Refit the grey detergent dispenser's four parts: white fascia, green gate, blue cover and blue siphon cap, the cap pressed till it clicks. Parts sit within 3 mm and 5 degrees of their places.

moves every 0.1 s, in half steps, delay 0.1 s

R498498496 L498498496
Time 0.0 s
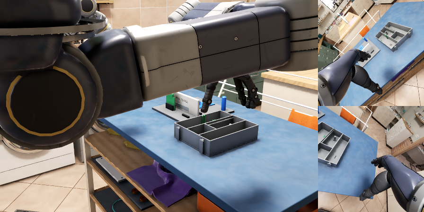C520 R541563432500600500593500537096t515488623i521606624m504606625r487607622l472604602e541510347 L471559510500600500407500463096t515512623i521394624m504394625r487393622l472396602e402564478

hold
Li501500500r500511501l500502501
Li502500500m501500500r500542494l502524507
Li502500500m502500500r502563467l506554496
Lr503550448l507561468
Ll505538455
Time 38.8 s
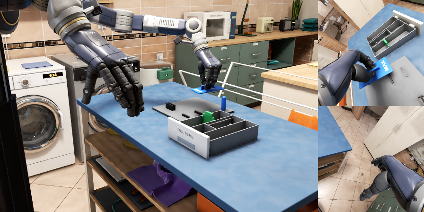C520 R477547391500600500590500456096t515488623i521606624m504606625r487607622l472604602e388501357 L548583547497600501445497584001t515462624i524446625m507446625r490457556l478458551e464524591

L516498382503502503500e555490447
L517498383503500503500e556490440
L516500384500500503500e555490434
L517506390
L512524412500500500500
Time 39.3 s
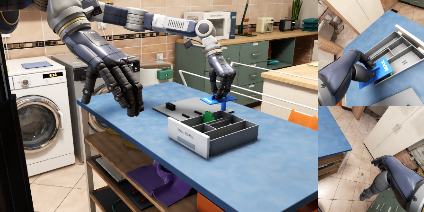C520 R477547391500600500590500456096t515488623i521606624m504606625r487607622l472604602e388501357 L553584515493600503446494584001t515462624i524446625m507446625r490457556l478458551e479521576

L508542439500500500500
L503544471
L499534492
L497520500
hold
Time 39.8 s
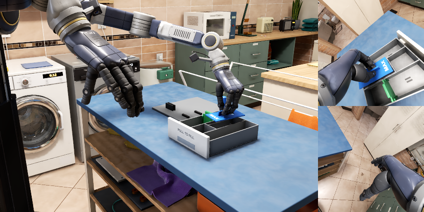C520 R477547390500600500590500456096t515488623i521606624m504606625r487607622l472604602e388501357 L555593500492600503447493584001t515462624i524446625m507446625r490457556l478458551e484526565

hold
hold
L497500503
L496502502500496497500
L496504502
L496508502500498500500
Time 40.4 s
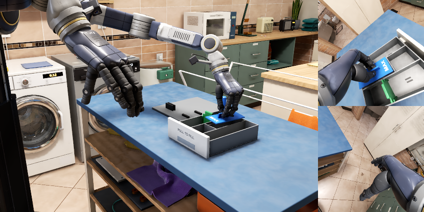C520 R477548391500600500590500456096t515488623i521606624m504606625r487607622l472604602e388501357 L555594500494600503446494584001t515462624i524446625m507446625r490457556l478458551e484527565

L497510503
L499510502e503500493
L502506501
L503502500
L500502500
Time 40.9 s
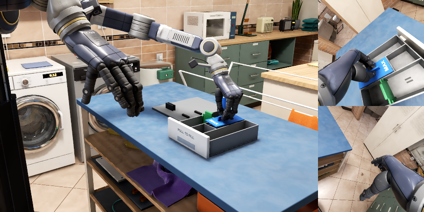C520 R477547391500600500590500456096t515488623i521606624m504606625r487607622l472604602e388501357 L555597500493600503445494583001t515462624i524446625m507446625r490457556l478458551e484528564

L499502502497500497500
L497504503495500493500
L496506505495500491500
L495508503493500489500t503484494l500500499
L495508503493500489500
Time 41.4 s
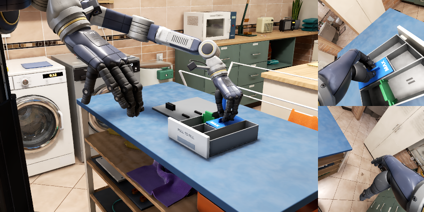C520 R477547391500600500590500456096t515488623i521606624m504606625r487607622l472604602e388501357 L555598500497600500445499583001t515462624i524446626m507446625r490457556l478458551e482530566

L495508503495500493500
L496506502
hold
hold
Lt501492497i499504498m499504498
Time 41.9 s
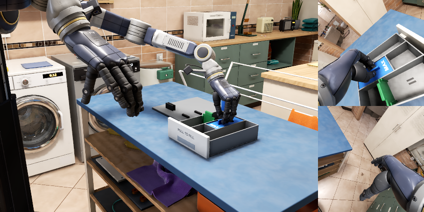C520 R477547391500600500590500456096t515488623i521606624m504606625r487607622l472604602e388501357 L555600500503600497445504583001t516462624i524446625m507446625r490457556l478458551e480533568

L497498500t500499500i500500501m500501500
L496496502t500501500i500498500m500498500
L496490502t500502500i500497500m500497500
L499476502t500503500i500495500m500496500
L499460502500498500500t500508500i500492500m500492500r500501502l500501501
L497442503500490500500t500515500i500485500m500485500r500503503l501502505e506458518
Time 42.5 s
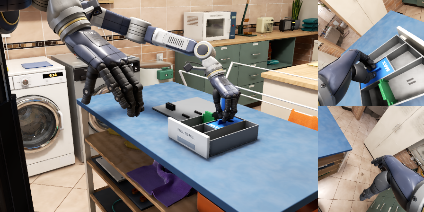C520 R477547391500600500590500456096t515488623i521606624m504606625r487607622l472604602e388501357 L555597500502600497445504583009t515465624i524441626m507442626r490457556l478458551e480532569

L500430510500480500500t500521500i500481500m500479500r500502506l501501504
L506432538500466500500t500515500i500484500r500501504l501502504
L511444566500452500500m499491500l500501504
L516468582502442501500r500500502l500500504e483444537
L515488587500438503500r500500502e485452529
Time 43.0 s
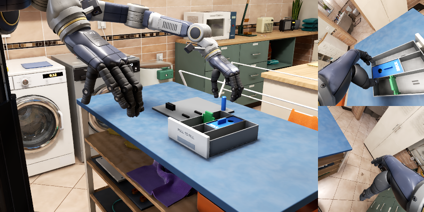C520 R477547391500600500590500456096t515488623i521606624m504606625r487607622l472604602e388501357 L557581510503600498422504562051t515486625i524420626m506420626r490460562l478461557e478518578

L516498585499438502500r500500502l501500502e491464518
L517500581499438502500r500500502e494476511
L514498578500436503500r500500502
L514498578502436501500r500500502
L516500582502438501500
